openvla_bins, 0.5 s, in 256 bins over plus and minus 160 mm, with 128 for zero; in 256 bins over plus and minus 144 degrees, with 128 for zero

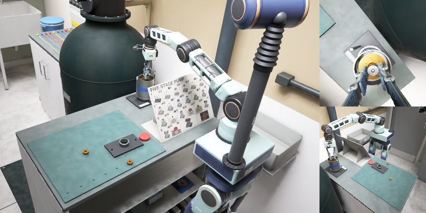R -82 -197 1737, -13 79 60, -25 -61 75, 26. Base. Camera 974, 8 -83 -55

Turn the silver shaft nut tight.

128 128 128 121 170 160 38 128 128 128
